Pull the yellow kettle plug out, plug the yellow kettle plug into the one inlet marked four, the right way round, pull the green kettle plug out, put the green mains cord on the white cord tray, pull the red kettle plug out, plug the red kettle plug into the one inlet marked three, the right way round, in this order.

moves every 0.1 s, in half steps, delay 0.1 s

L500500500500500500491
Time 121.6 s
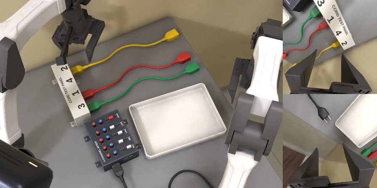C559 R565751385498600500406498534075 L443746425502600499406502534075

L502516506499520498500
L506540515497550497491
L507558523495574498500
L506570528495588498491
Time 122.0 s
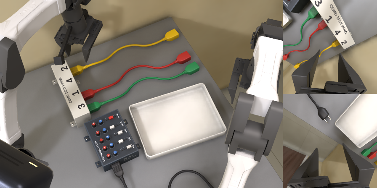C559 R565751385498600500406498534075 L443746426502600499411502545058

L506574528495594498500
L504568526496594495491
L504558528497592493500
L505552530499588492500
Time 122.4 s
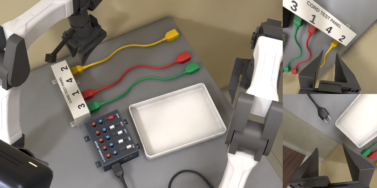C559 R565751385498600500406498534075 L442754429501600497435503576040

L507548523498572494500
L509542512496548495500
L510536503495528498500
hold
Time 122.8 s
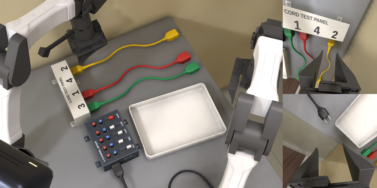C559 R565751385498600500406498534075 L441757432501600497456503590040

hold
hold
L504536505503504492500
L496548512510502488500
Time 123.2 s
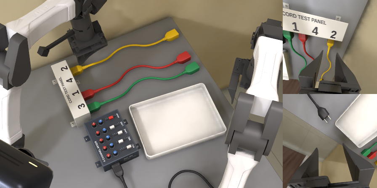C559 R565751385498600500406498534075 L441758432501600497457503590040

L489566511
L489566511510502486500
L496566517508502488500
L503570518505502490493
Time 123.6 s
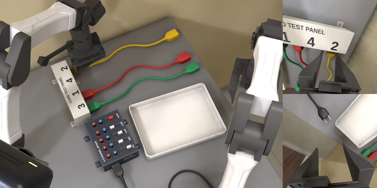C559 R565751385498600500406498534075 L437770430500600494457505590040

L507556512502502493500
L508544505500502494460
L510532498499504496500
L514524492497506497500
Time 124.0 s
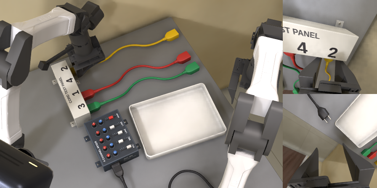C559 R565751385498600500406498534075 L437774431502600496457504590031

L515520494
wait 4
L582494548520496467500
L648470596538488436500
L684454625550484419500
L708444643560488409500
L714442646569524412500
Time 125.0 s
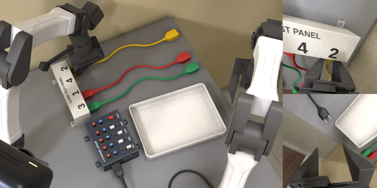C559 R565751385498600500406498534075 L439774431504600497454505589024

L713442644578562417500
L713442644578570419500
L711440645576562418500
L710440647567516412500
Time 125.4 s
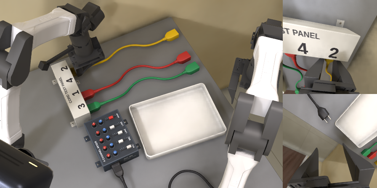C559 R565751385498600500406498534075 L439774431504600496463505593024

L710440647559478407500
L710440647557470408500
L710442647557480408500
L710442643567524412500
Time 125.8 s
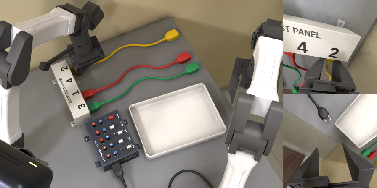C559 R565751385498600500406498534075 L439774431505600498454504589024

L712442642576564418500
L712442642576572420500
L711442645576562420500
L710440647567516412500
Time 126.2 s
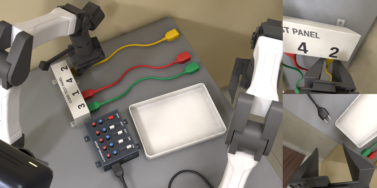C559 R565751385498600500406498534075 L440774431505600496463505593024

L710440647558478410500
L710440647555470408500
L709440645557480408500
L710442643566524415500
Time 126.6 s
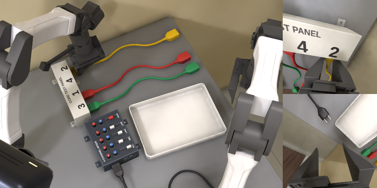C559 R565751385498600500406498534075 L440774431505600498454504589024

L712442642576564420500
L712442642577572422500
L710440643576562420500
L709440645565516413500
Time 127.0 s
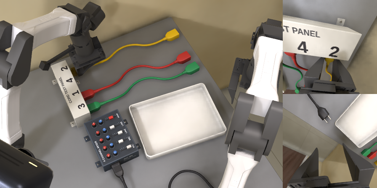C559 R565751385498600500406498534075 L440774431505600497463505593024

L712440646558478410500
L712440646555470408500
L711440645557480408500
L712442642565524413500
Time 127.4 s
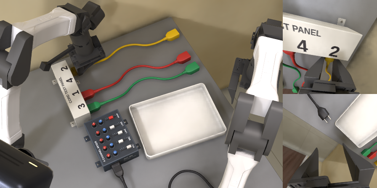C559 R565751385498600500406498534075 L440774432505600498454504589024

L707446635571564422500
L669466611560568439500
L628484588546552453500
L616488586538504454500
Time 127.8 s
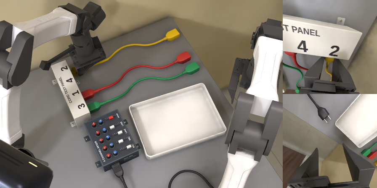C559 R565751385498600500406498534075 L440774431505600497463505593024

L616486586531466452500
L619488588530458450500
L621488587530462450500
L621488582530474450500
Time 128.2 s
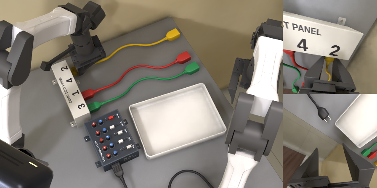C559 R565751385498600500406498534075 L440774432504600498453504588024

hold
L626486583534492449500
L649476600546528442500
L671466613559564437500
L663468607556570440500
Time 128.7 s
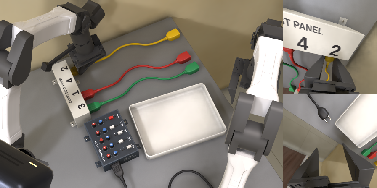C559 R565751385498600500406498534075 L440774432504600498453504588024

L648472602552556444500
L639474601543506443500
L630474600534458442500
L587478572519444459500
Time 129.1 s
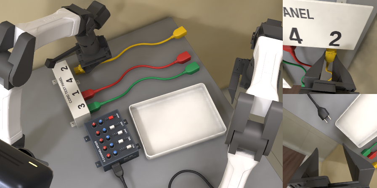C559 R565751385498600500406498534075 L451773438518598507466500594024

L531492527500456483500
L506510498498506501500
L495514493506550511500
L484518487504560516500
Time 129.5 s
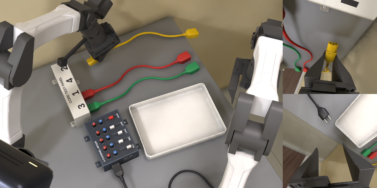C559 R565751385498600500406498534075 L455770442524596513457498590024

L473520478496544519500
L473518474486494514500
L474514476478448509500
L471516475476436509500
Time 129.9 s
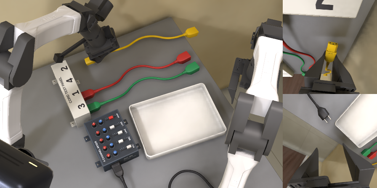C559 R565751385498600500406498534075 L453771441522597510466498594024

L467516476479452512500
L469512486490502514500
L473506491501546515500
L465502486498538518500
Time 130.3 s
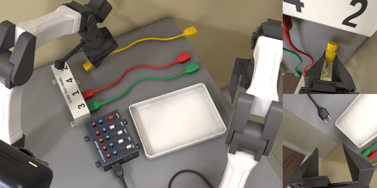C559 R565751385498600500406498534075 L452773438519598507454503589024

L455500477491512521500
L451500472489494521500
L455500472488488519500
hold
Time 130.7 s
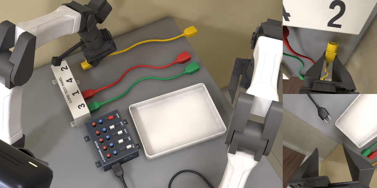C559 R565751385498600500406498534075 L450773438517598506463501593024

hold
L473492452490490519500
L481486428488490524500
L487484404485492529500
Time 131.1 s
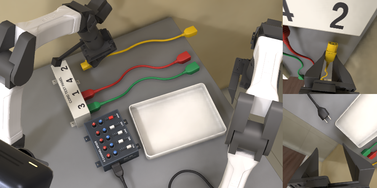C559 R565751385498600500406498534075 L450773437516599505461501592024

L486486394484492532500
L474486416489490528500
L459486447495486521500
L443482457494486519500
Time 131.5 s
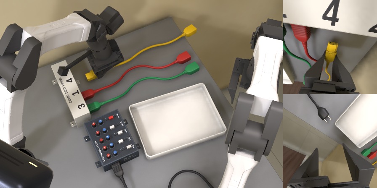C559 R565751385498600500406498534075 L454774427510600501460503592024

L435480458491490521500
L437480458489492521500
hold
hold
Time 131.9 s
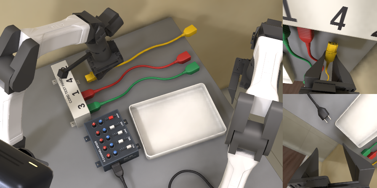C559 R565751385498600500406498534075 L453773427510599503459502591024

hold
L479468467484496515500
L515446477483498506500
L533412485484498502500
L537392486485498499500
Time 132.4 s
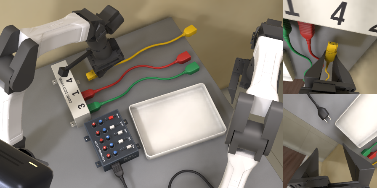C559 R565751385498600500406498534075 L457767429512599504459501591024

L532390483486496497500
L527386481489496493500
L511366485498496484500
L492350486509496477500
